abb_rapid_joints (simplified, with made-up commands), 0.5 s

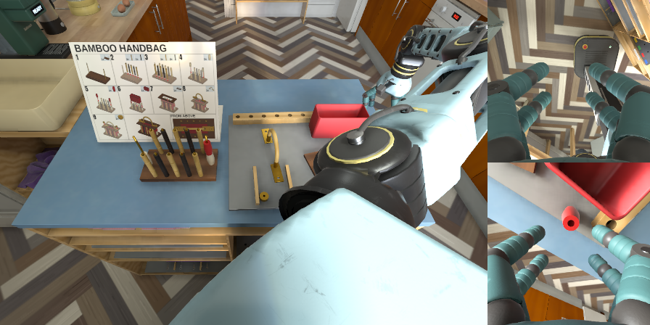R joints 54 110 -96 51 -54 69 128, 112 -775 83, 0 1 -100, 97 -24 0, 48, tips 18 -32 131, 19 32 131, -19 31 131, -19 -32 132. L joints 155 67 -118 116 -54 109 -41, 343 278 370, 0 0 -100, 0 -100 0, 40, tips 19 28 131, 19 -28 131, -19 -28 131, -19 28 131. Torso joints 756. Base. Head -51 54. Camera 98 -58 567, 37 -45 -81, -77 -63 0
T_ROB_R: MoveAbsJ [54.4,109.9,-95.9,51.5,-53.6,68.8,127.8], v10, fine, tool0;
T_ROB_R: g_MoveTo 47.5;
T_ROB_R: Set_thumb [18.5,-32.0,131.3];
T_ROB_R: Set_index [18.6,31.8,131.3];
T_ROB_R: Set_middle [-18.6,31.0,130.7];
T_ROB_R: Set_ring [-18.6,-32.2,131.6];
T_ROB_L: MoveAbsJ [154.9,66.7,-118.4,116.0,-54.4,108.6,-41.0], v10, fine, tool0;
T_ROB_L: g_MoveTo 40.1;
T_ROB_L: Set_thumb [18.6,28.2,131.1];
T_ROB_L: Set_index [18.6,-28.1,131.1];
T_ROB_L: Set_middle [-18.6,-28.1,131.1];
T_ROB_L: Set_ring [-18.6,28.2,131.1];
Set_torso [756.4];
Set_base [0.0,0.0,0.0];
Set_head [-50.6,54.1];

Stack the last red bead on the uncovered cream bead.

T_ROB_R: MoveAbsJ [53.9,109.7,-96.3,52.6,-53.4,67.1,131.2], v20, fine, tool0;
T_ROB_R: g_MoveTo 48.1;
T_ROB_R: Set_thumb [18.5,-32.2,131.3];
T_ROB_R: Set_index [18.6,32.1,131.4];
T_ROB_R: Set_middle [-18.6,31.1,130.5];
T_ROB_R: Set_ring [-18.6,-32.2,131.7];
T_ROB_L: MoveAbsJ [154.9,66.6,-118.4,116.0,-54.3,108.5,-40.9], v10, fine, tool0;
T_ROB_L: g_MoveTo 40.2;
T_ROB_L: Set_thumb [18.6,27.6,131.3];
T_ROB_L: Set_index [18.6,-27.6,131.6];
T_ROB_L: Set_middle [-18.6,-27.6,131.6];
T_ROB_L: Set_ring [-18.6,27.6,131.5];
Set_base [-0.2,-0.1,0.0];
